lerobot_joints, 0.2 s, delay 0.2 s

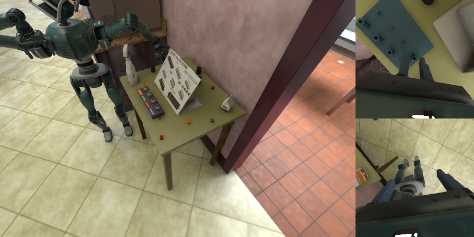R joints 133 43 -85 118 -45 103 -98, 279 -139 360, -1 0 -100, 0 -100 0, 110. L joints 126 34 108 113 100 46 76, 159 642 60, 22 27 -94, 77 -64 -1, 24. Torso joints 494. Base. Camera 1412 316 907, -59 21 -78, 33 94 1
{"right_j1.pos": 132.8, "right_j2.pos": 42.6, "right_j3.pos": -85.4, "right_j4.pos": 117.8, "right_j5.pos": -44.8, "right_j6.pos": 102.8, "right_j7.pos": -98.0, "right_grip.pos": 100, "left_j1.pos": 126.3, "left_j2.pos": 34.0, "left_j3.pos": 107.6, "left_j4.pos": 113.3, "left_j5.pos": 99.5, "left_j6.pos": 46.0, "left_j7.pos": 75.8, "left_grip.pos": 22, "t1.pos": 493.6, "forward.pos": 0.0, "left.pos": 0.0, "turn_left.pos": 0.0}

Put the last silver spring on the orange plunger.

{"right_j1.pos": 132.8, "right_j2.pos": 42.5, "right_j3.pos": -85.4, "right_j4.pos": 117.7, "right_j5.pos": -44.8, "right_j6.pos": 102.9, "right_j7.pos": -98.0, "right_grip.pos": 100, "left_j1.pos": 125.9, "left_j2.pos": 34.4, "left_j3.pos": 108.2, "left_j4.pos": 113.0, "left_j5.pos": 99.8, "left_j6.pos": 45.8, "left_j7.pos": 75.5, "left_grip.pos": 22, "t1.pos": 493.6, "forward.pos": 0.0, "left.pos": 0.0, "turn_left.pos": 0.0}
